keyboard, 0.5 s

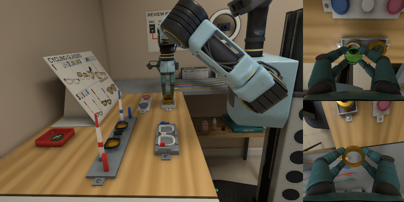R 77 164 1008, 0 100 0, -98 0 21, 37, tips 19 -26 131, 19 27 131, -19 28 131, -19 -28 131. L 63 211 789, 0 100 0, 8 0 100, 25, tips 19 20 131, 19 -21 131, -19 -21 131, -19 21 131. Base. Camera 290, -2 31 95, 100 6 0

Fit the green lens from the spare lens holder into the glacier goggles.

R> x15 L> a1 f9 x15
